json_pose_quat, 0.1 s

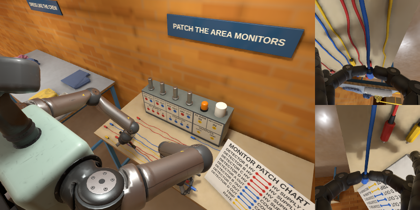R 439 -305 56, 18 -55 -82, 98 18 9, 8, tips 0 -18 129, 23 78 145, 0 8 132, -23 77 145. L 458 254 55, 17 56 -81, -98 16 -9, 8, tips 0 17 130, 23 -87 141, 0 -8 133, -23 -77 146. Base. Camera 53 -466 1071, 56 48 -68, 59 -80 -9
{"right": {"position": [0.439, -0.305, 0.056], "rotation": [0.257, 0.623, 0.722, -0.157], "gripper": 0.008, "thumb": [0.000, -0.018, 0.129], "index": [0.023, 0.078, 0.145], "middle": [0.000, 0.008, 0.132], "ring": [-0.023, 0.077, 0.145]}, "left": {"position": [0.458, 0.254, 0.055], "rotation": [0.259, -0.628, 0.716, 0.164], "gripper": 0.008, "thumb": [0.000, 0.017, 0.130], "index": [0.023, -0.087, 0.141], "middle": [0.000, -0.008, 0.133], "ring": [-0.023, -0.077, 0.146]}, "base": [0.000, 0.000, 0.000]}

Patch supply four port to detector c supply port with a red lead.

{"right": {"position": [0.439, -0.305, 0.052], "gripper": 0.000, "thumb": [0.000, -0.007, 0.123], "index": [0.023, 0.078, 0.146], "middle": [0.000, -0.005, 0.123]}, "left": {"position": [0.458, 0.255, 0.052], "gripper": 0.000, "thumb": [0.000, 0.005, 0.123], "index": [0.023, -0.088, 0.141], "middle": [0.000, 0.010, 0.121], "ring": [-0.023, -0.076, 0.146]}}
